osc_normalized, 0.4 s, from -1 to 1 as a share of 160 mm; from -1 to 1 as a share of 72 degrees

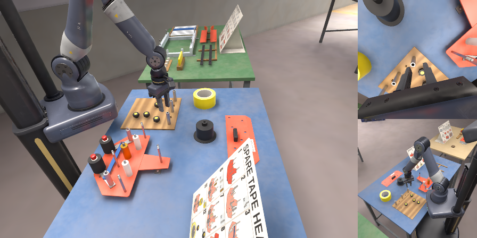R 338 -210 110, -1 0 -100, -94 -35 1, 31. Base. Camera 22 -921 625, 37 70 -61, 84 -53 -9

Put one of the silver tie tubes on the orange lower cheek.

[0.066, 0.025, -0.056, 0.000, 0.000, 0.000, 0.43, 0.000, 0.000, 0.000]
